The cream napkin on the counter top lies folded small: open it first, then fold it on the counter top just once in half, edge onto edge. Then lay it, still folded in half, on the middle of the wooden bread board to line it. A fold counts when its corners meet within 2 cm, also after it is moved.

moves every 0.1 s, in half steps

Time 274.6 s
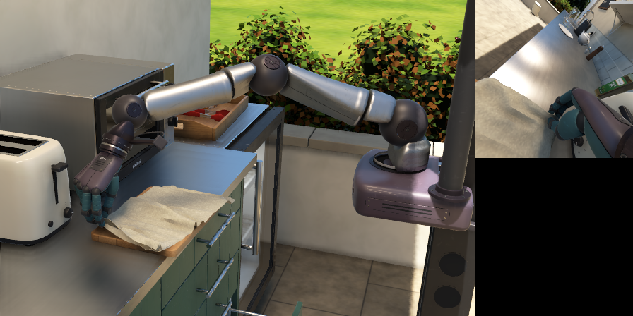C521 R435643537495600502454499411000t516543622i523555624m506553624r490543556l478542551e524578606

R496494470498488499500
R497496468498488501500
R498498470498490501500
R501500469498490501500
R500500471499490502500
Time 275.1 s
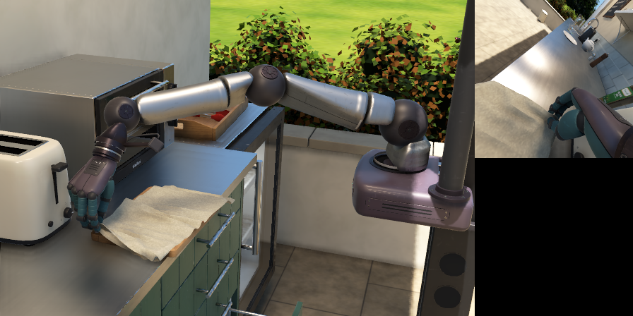C521 R434643531495600500461498408000t516543622i523555624m506553624r490543556l478542551e522583600

R500500473500490500500
R501500482
hold
hold
hold
Ri499497499
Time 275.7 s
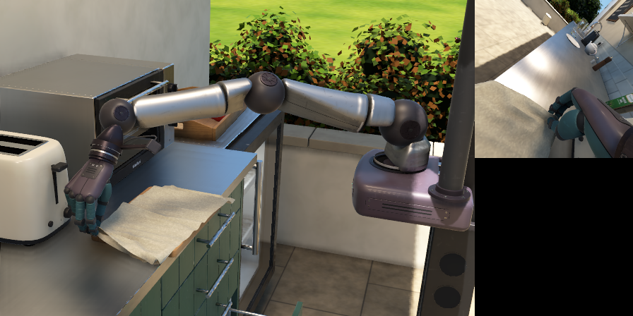C521 R434643528495600500465498406000t516543622i523555624m506553624r490543556l478542551e522586595

hold
R503498497498500501500
R501502490495498503500
R501504484493496504500
R500508479492494506500
R501510484492496506500
R501514490493498504500
